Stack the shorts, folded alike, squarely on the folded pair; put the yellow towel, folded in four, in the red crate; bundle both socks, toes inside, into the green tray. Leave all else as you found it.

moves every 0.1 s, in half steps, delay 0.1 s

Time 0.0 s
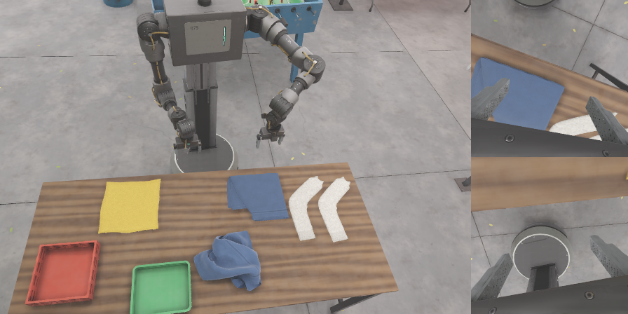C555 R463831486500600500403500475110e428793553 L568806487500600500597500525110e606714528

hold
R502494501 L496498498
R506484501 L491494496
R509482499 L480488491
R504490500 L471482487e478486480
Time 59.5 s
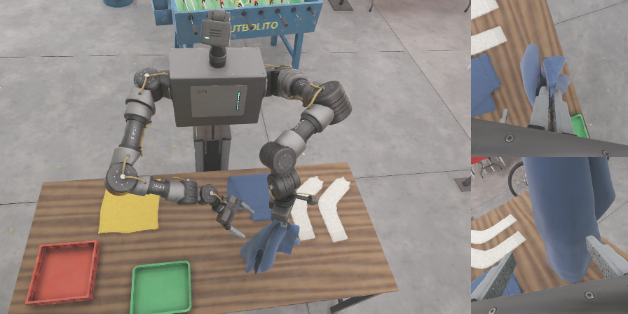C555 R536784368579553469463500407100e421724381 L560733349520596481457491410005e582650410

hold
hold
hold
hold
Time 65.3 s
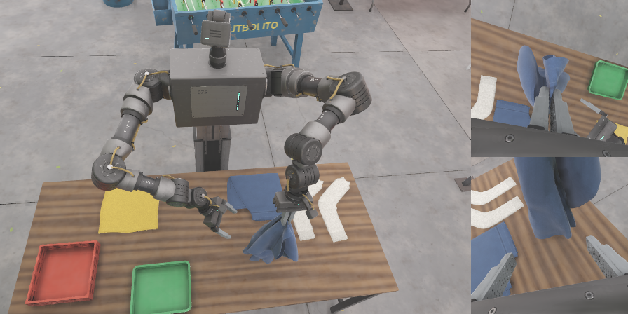C555 R519786369568571484479499402100e415711380 L560730349495596473401491486005e598647418

R496496490501490498500 L499498502500518500500
R503498488502490496500 L499498502500518500500
R507498488500490496500 L500498500500518500500
R505498487499492497500 L502498501500518500500
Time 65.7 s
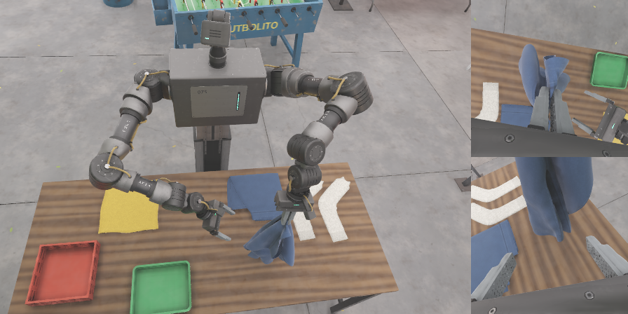C555 R519786366571570490486500401100e413711380 L560731349492596474400491499005e600648418

R507496488499492497500 L499498502500518500500e513510499
R507496488499490497500 L499498502500518500500
R507496488501490498500 L501498503500518500500
R505496487501490498500 L499498502500518500500
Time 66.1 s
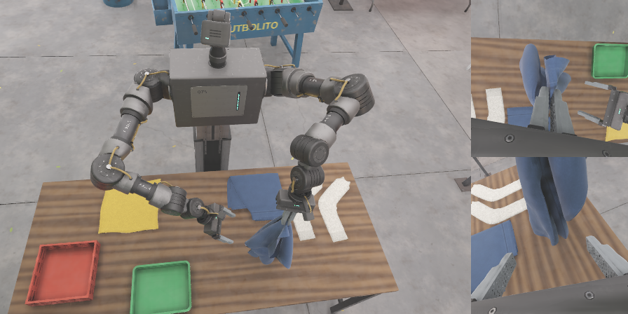C555 R520785364573568495493500400100e414711380 L560731349488596475401491512005e602649418

R505496489499490497500 L499498502500518500500
R506496492499492497500e510494498 L499498502500516500500
R505498493499494497500e510496498 L499496502500512500500
R502498494 L499496502500508500500
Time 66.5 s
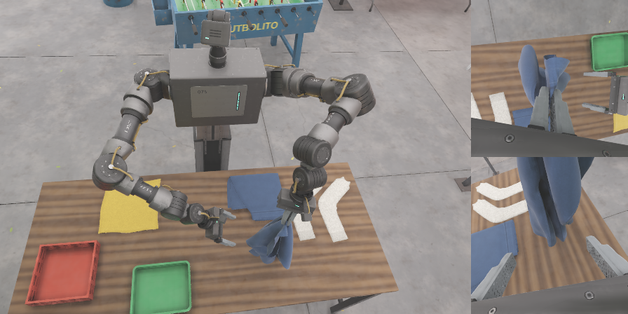C555 R522784361574567499499500400100e416710380 L560730349486596477403491524005e603649418

R501500498500498500500 L502498501500504500500
hold
hold
L499498502
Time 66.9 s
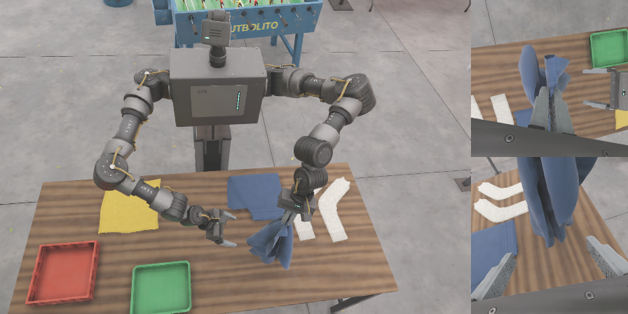C555 R522784361574567500501500400100e416710380 L560730349485596477404491526005e603649418

hold
hold
hold
hold
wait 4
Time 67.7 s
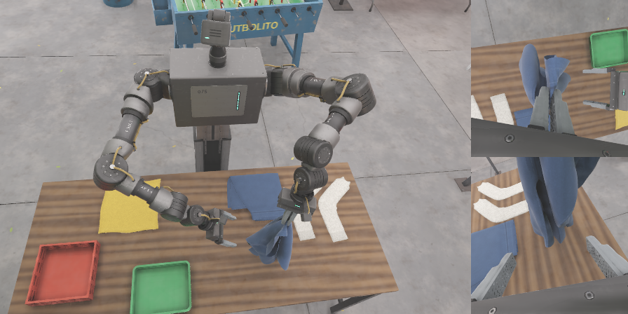C555 R522784361574567500501500400100e416710380 L560730349485596477404491526005e603649418

hold
hold
hold
hold
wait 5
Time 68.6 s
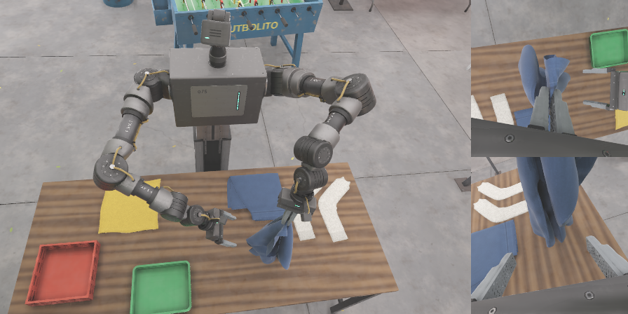C555 R522784361574567500501500400100e416710380 L560730349485596477404491526005e603649418

hold
hold
hold
R501494503501500498497
R507490505500498496500
